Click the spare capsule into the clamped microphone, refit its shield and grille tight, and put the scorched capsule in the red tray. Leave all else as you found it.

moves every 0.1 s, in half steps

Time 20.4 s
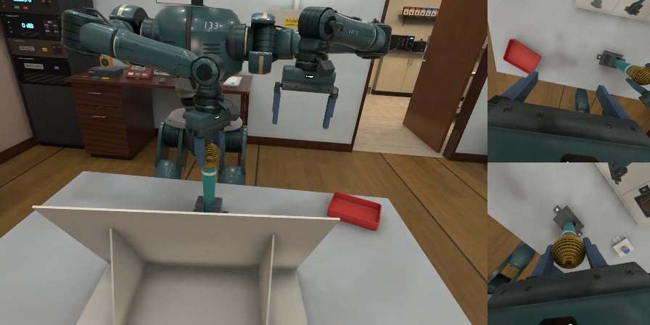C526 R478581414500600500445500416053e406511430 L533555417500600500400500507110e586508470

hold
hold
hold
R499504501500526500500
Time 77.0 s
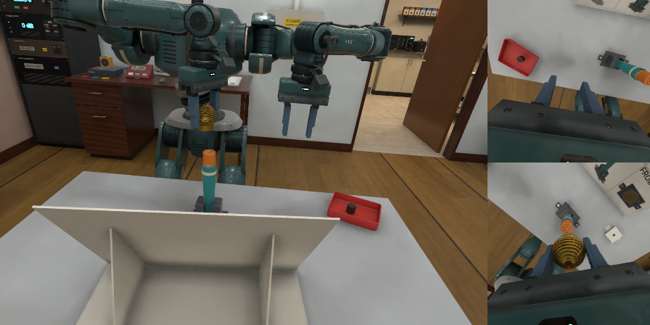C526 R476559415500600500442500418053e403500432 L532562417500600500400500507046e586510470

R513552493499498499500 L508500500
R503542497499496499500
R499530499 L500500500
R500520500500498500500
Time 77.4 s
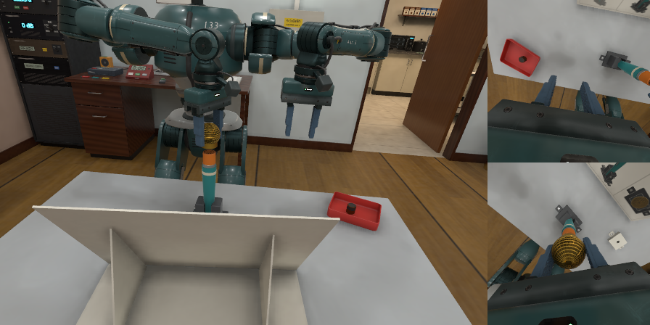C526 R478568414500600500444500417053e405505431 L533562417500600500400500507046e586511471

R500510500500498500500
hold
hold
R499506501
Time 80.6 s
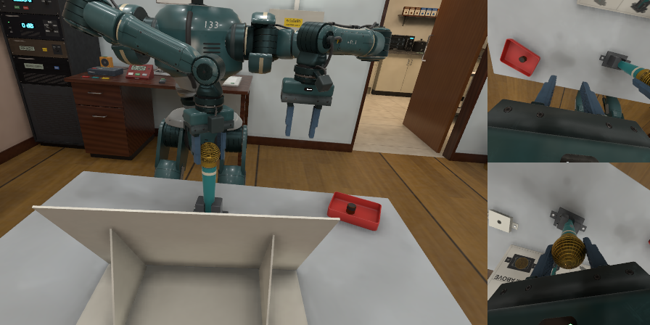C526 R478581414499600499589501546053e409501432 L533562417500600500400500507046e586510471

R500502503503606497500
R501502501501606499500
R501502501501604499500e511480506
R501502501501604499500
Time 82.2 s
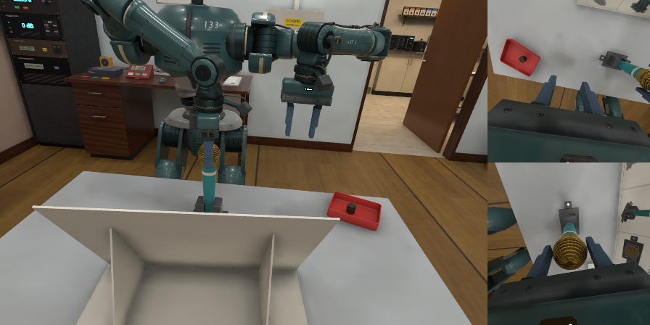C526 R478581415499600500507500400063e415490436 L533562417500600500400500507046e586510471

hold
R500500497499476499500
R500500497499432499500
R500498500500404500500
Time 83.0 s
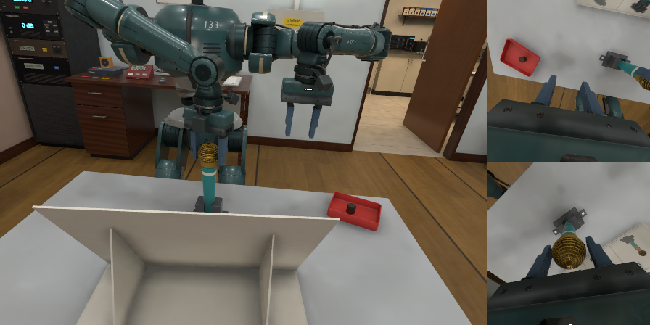C526 R478581414500600500591500458063e411496433 L533562417500600500400500507046e586510471

R500500500499394501500
R500500500499392501500
R500500500499394499500
R500500500499394499500e492512497
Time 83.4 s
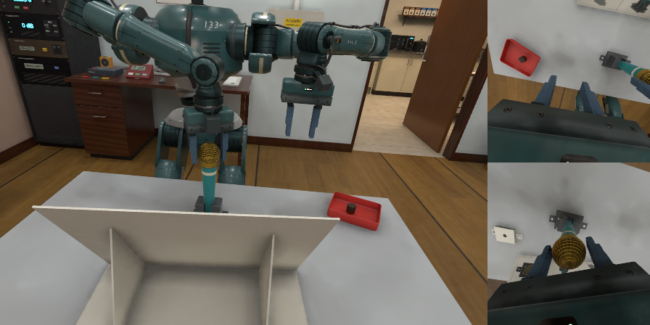C526 R478581414500600500588500547063e409500432 L533562417500600500400500507046e586510471

R499500499500394500500
R500500500500394500500
R500500500500396500500
R499498499497396500500
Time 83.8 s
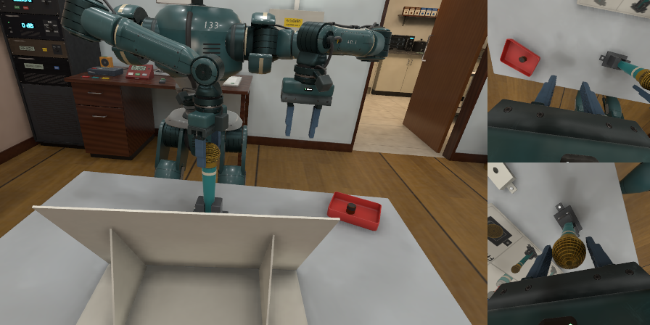C526 R477581414500600500526500596063e408504431 L533562417500600500400500507046e586510471

R500500500499394499500
R500500500500394500500
R500500500499394501500e497504500
R500500500500394500500
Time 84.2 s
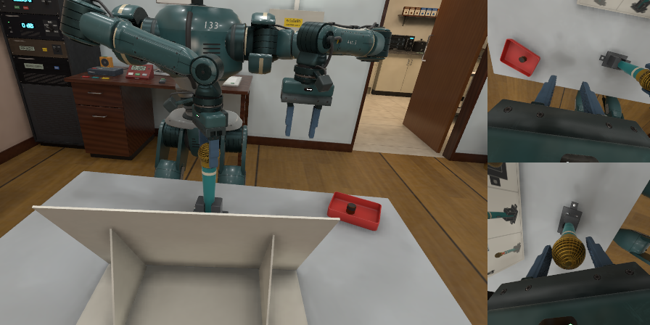C526 R477580414500600499447500585063e407506431 L533562417500600500400500507046e586511471

R500500500500394500500
R499500499499394499500
R499500499499394499500
R500500500500418500500
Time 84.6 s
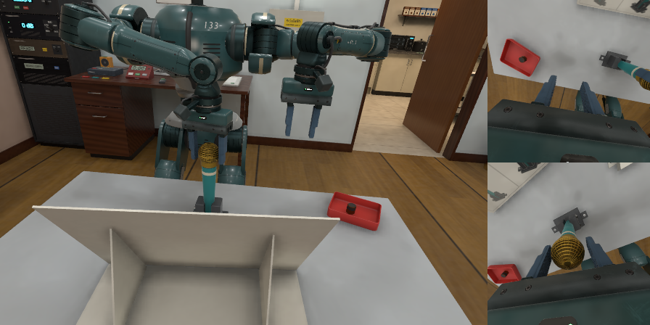C526 R477581414501600500402501522063e405509431 L533562417500600500400500507046e586511471

R501500501500460500500
hold
hold
R500500500500502500460
R500500500500500500460
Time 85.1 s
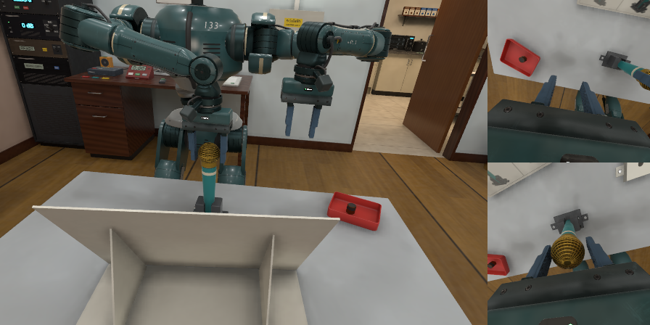C526 R477580414501600500401501513063e405509430 L533562417500600500400500507046e586511471

R500500500500500500460
R497500500500500503460
R496500498499500501490
R496500498499500501490
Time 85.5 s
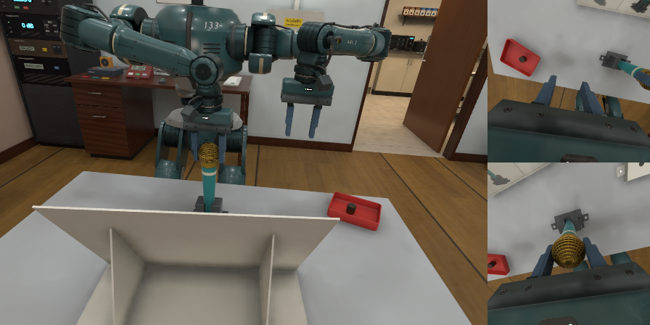C526 R478580414501600500401501512053e405509431 L533562417500600500400500507046e586511471

R496500498501526501490
R496500498501568501500
R496500498501598501500e504486502
R496500498501606501500
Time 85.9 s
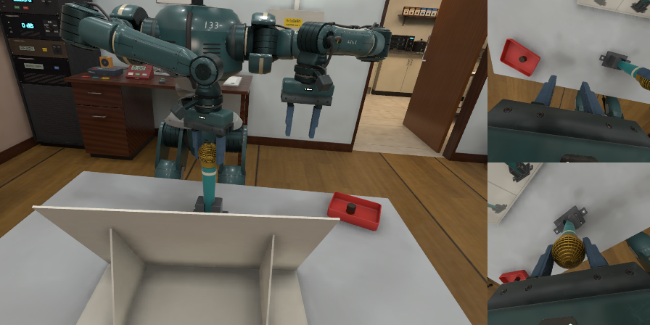C526 R478580414501600500416501554053e406508431 L533562417500600500400500507046e586510471

R497500500501608501500
R497500500501610501500
R497500500501608501500
R497500500503608500500
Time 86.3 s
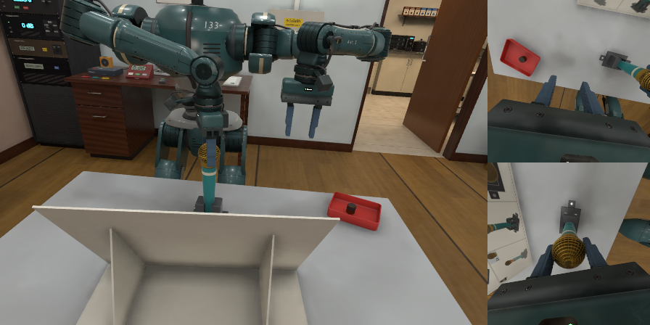C526 R478581414500600499482502598053e407505431 L533562417500600500400500507046e586510471

R497500500503608500500e506484503
R497500500504606502500
R497500500504608502500
R497500500504610499500
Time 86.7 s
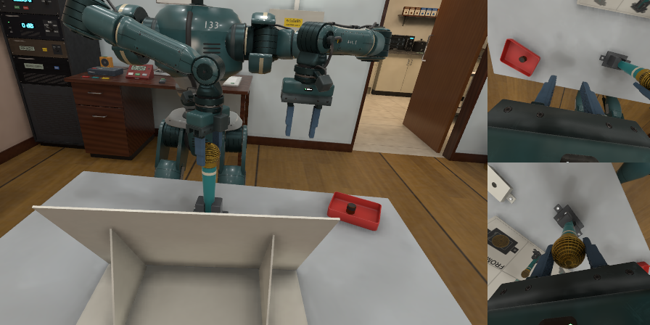C526 R478581414499600499551501586053e408502432 L533562417500600500400500507046e586510471

R497500500503608497500
R499500499501608499500
R499500499501610499500e508480506
R499500499501608499500
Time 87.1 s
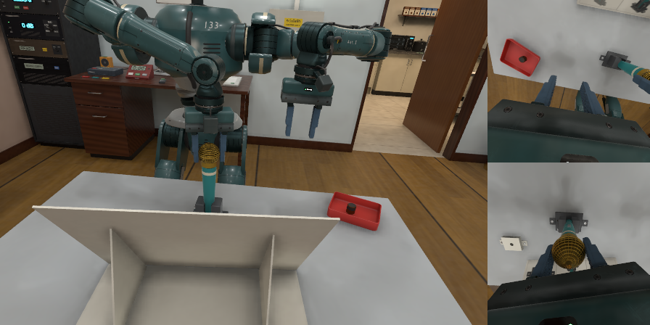C526 R478581414499600499599501511053e410499433 L533562417500600500400500507046e586511471

R497500500501606499500
R497500500501608499500
R497500500501610499500
R497500500501608499500
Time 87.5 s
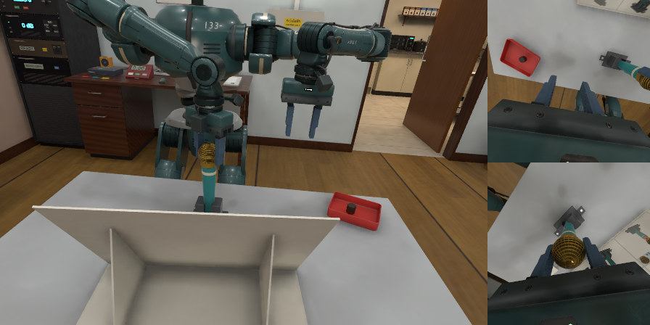C526 R478581414500600500576500435053e412495434 L534562417500600500400500507046e586511471

R497500500501608499500
R497500500500608500500
R497500500501584501500
R497500500501540501500
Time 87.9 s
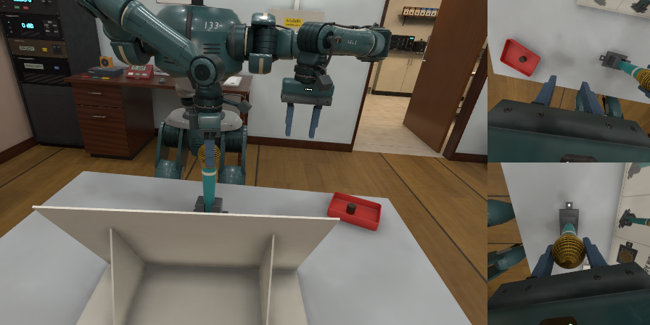C526 R478581414500600500512500401053e414491436 L533562417500600500400500507046e586511471

hold
hold
R497500500501502501510
hold
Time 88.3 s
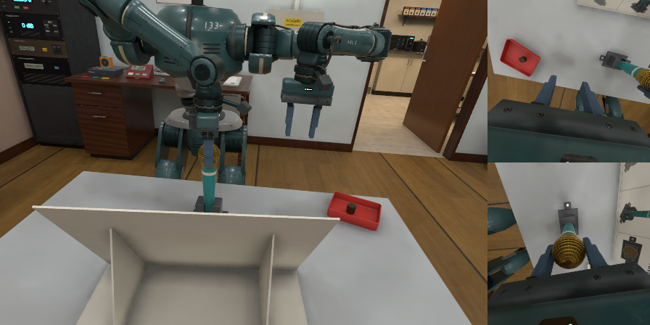C526 R478581414500600500507500400055e414490436 L533562417500600500400500507046e586511471

R499500501500500500500
hold
R500500500500492500500
R501500499500454500500
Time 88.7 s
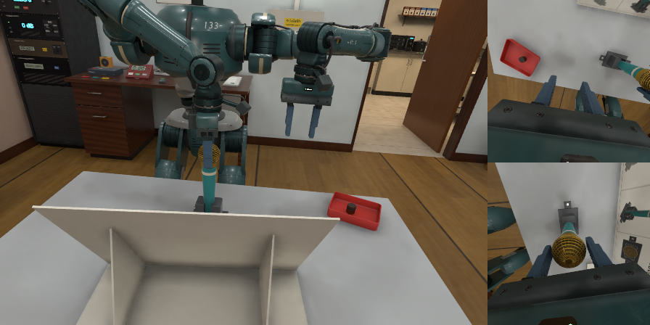C526 R477581414500600500510500400063e414491436 L533562417500600500400500507046e586511471

R500500500500414500500
R500500500500398500500
R500500500500396500500
R500500500499394499500
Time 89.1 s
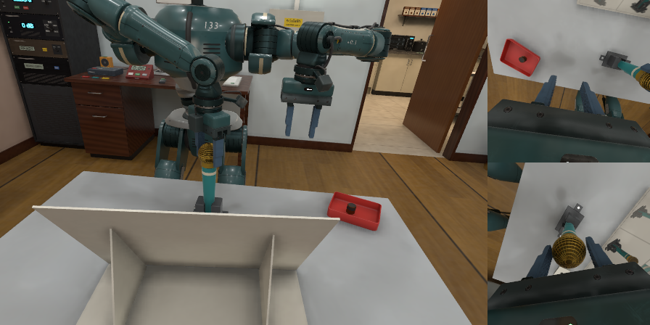C526 R477581414500600501573501432063e412495434 L533562417500600500400500507046e586511471

R499500499499392499500e492514494
R499500499497394500500
R500500500499394501500
R501500501500394500500
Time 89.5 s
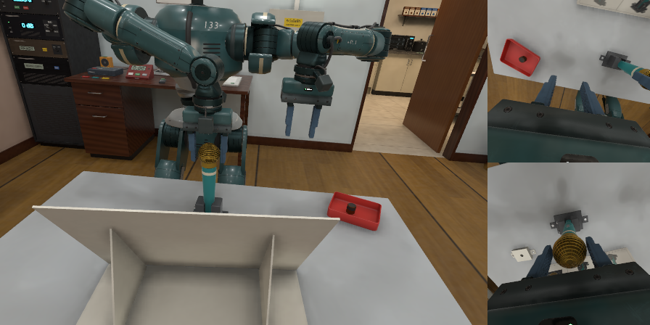C526 R477581414500600500600500497063e410499433 L533562417500600500400500507046e586510471

R500500500499394499500
R500500500499394499500
R499500499499394501500
R499500499499396501500
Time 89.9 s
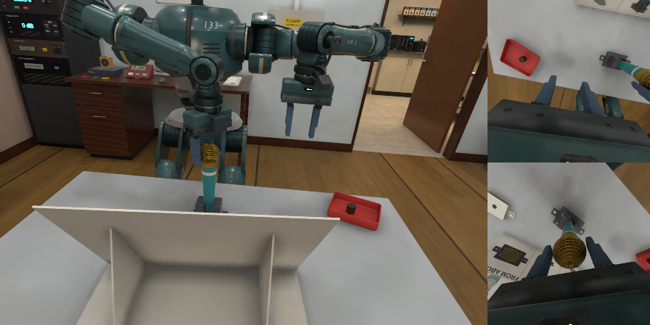C526 R477581414499600500562501578063e408503432 L533562417500600500400500507046e586510471

R500500500500394500500
R500500500500392500500
R500500500499394499500
R500500500499396499500e496506498
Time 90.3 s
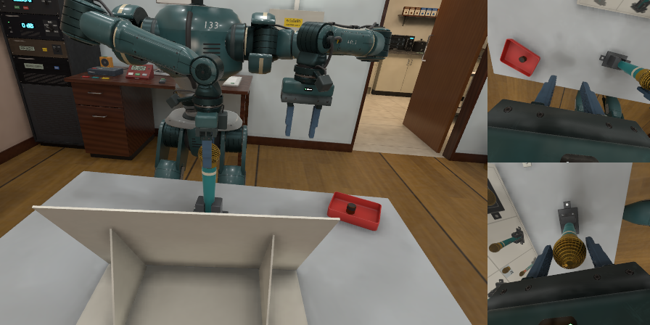C526 R477581414500600500486500599063e406506431 L533562417500600500400500507046e586510471

R500500500500394500500
R500500500500394500500
R500500500500394500500
R500500500499394501500
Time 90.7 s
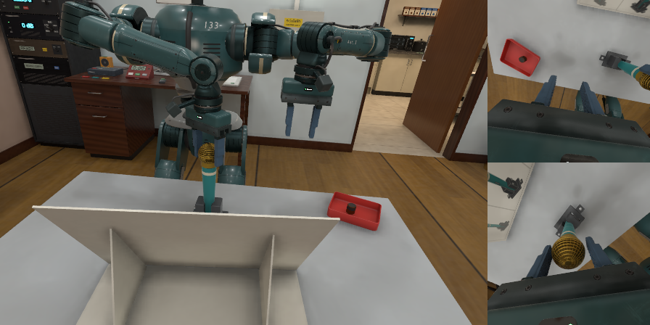C526 R477581414500600500418500557063e406508431 L533562417500600500400500507046e586510471

R500500500497402500500
R500500500500440500500
R500500500500480500500
hold
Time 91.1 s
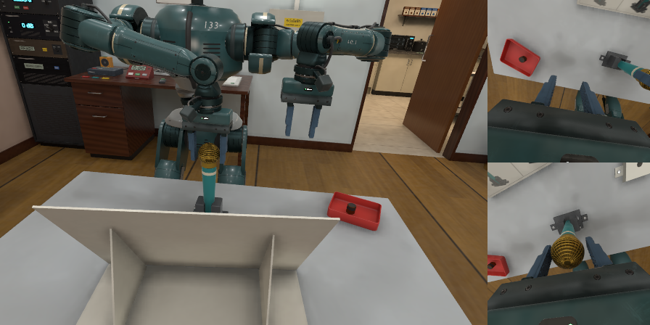C526 R477581414500600500401500513063e405509430 L533562417500600500400500507046e586510471

R500500500500500500460
R499500499500500500460
R500500500500500500460
R497500500500502500490
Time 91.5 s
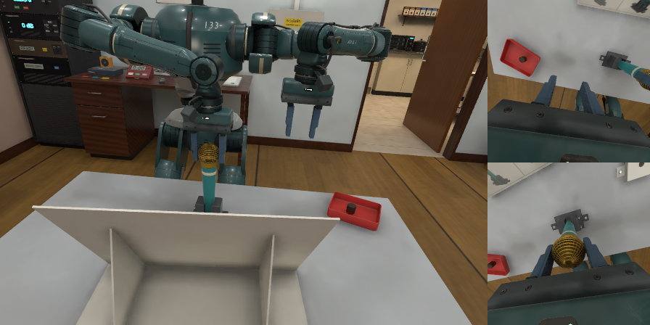C526 R478581414501600500401501512054e405509430 L534562417500600500400500507046e586510471

R497500500501508501490
R497500500501546501490
R497500500501586501500e500484503
R497500500501602501500
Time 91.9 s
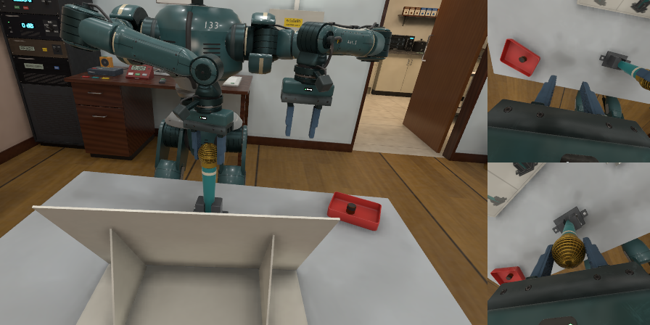C526 R478581414501600500411501545053e406508431 L533562417500600500400500507046e586511471

R497500500501608501500
R497500500501608501500
R497502500501608501500
R497502500503608500500
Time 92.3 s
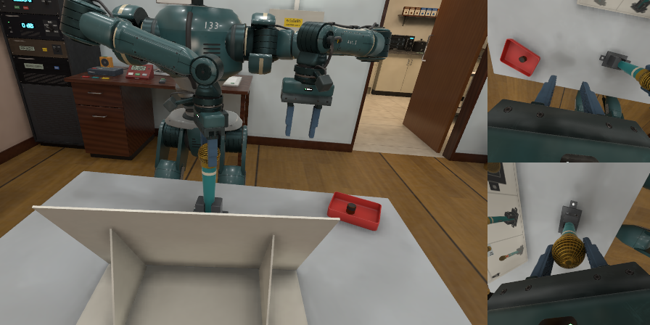C526 R478581414500600499472501596053e406506431 L533562418500600500400500507046e586511471

R497502500503608500500
R497502500504606502500
R499502499504606502500
R499500499503608500500
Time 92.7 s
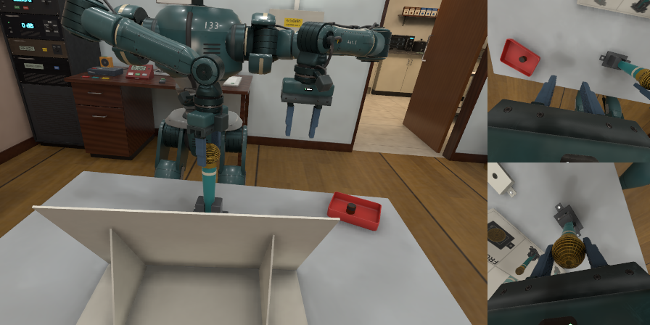C526 R478581414499600499551501586053e408503432 L533562418500600500400500507046e586511471

R499500499501608499500e506484503
R499500499501606499500
R499500499503608497500
R499500499503608497500
